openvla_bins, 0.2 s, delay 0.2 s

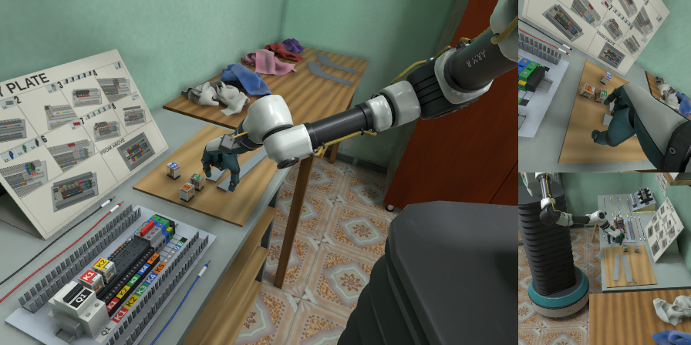R -92 16 773, -11 81 57, -79 -42 45, 39, tips 15 10 124, 15 84 125, 7 43 74, -10 40 66, -22 39 60. Base. Camera 1322, 11 -81 -57

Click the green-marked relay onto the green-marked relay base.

128 128 128 128 128 128 102 128 128 128 128 128 128 128 128 128 128 128 128 128 128 128 121 117 134
